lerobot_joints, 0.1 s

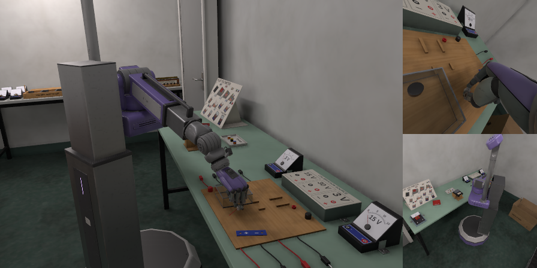R joints 99 74 103 9 -38 -15, -23 -666 38, 0 0 -100, 1 -100 0, 0, tips 16 40 121, 16 64 122, 6 34 79, -9 29 69, -17 31 61. Torso joints 696. Base. Camera -777 -1274 606, 67 68 -31, 71 -71 -4
{"j1.pos": 99.1, "j2.pos": 74.3, "j3.pos": 102.8, "j4.pos": 9.2, "j5.pos": -38.0, "j6.pos": -14.9, "grip.pos": 0, "thumb_x.pos": 15.6, "thumb_y.pos": 40.4, "thumb_z.pos": 121.5, "index_x.pos": 15.7, "index_y.pos": 63.7, "index_z.pos": 122.4, "middle_x.pos": 6.4, "middle_y.pos": 34.0, "middle_z.pos": 79.3, "ring_x.pos": -8.5, "ring_y.pos": 29.0, "ring_z.pos": 69.4, "little_x.pos": -16.9, "little_y.pos": 30.8, "little_z.pos": 60.5, "t1.pos": 696.2, "forward.pos": 0.0, "left.pos": 0.0, "turn_left.pos": 0.0}

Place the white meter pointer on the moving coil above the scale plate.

{"j1.pos": 99.1, "j2.pos": 74.8, "j3.pos": 101.0, "j4.pos": 9.1, "j5.pos": -38.5, "j6.pos": -14.8, "grip.pos": 0, "thumb_x.pos": 15.9, "thumb_y.pos": 46.9, "thumb_z.pos": 119.2, "index_x.pos": 16.4, "index_y.pos": 58.6, "index_z.pos": 121.6, "middle_x.pos": 6.4, "middle_y.pos": 33.0, "middle_z.pos": 75.3, "ring_x.pos": -8.6, "ring_y.pos": 29.1, "ring_z.pos": 67.2, "little_x.pos": -16.2, "little_y.pos": 31.0, "little_z.pos": 61.0, "t1.pos": 696.2, "forward.pos": 0.1, "left.pos": 0.1, "turn_left.pos": 0.0}
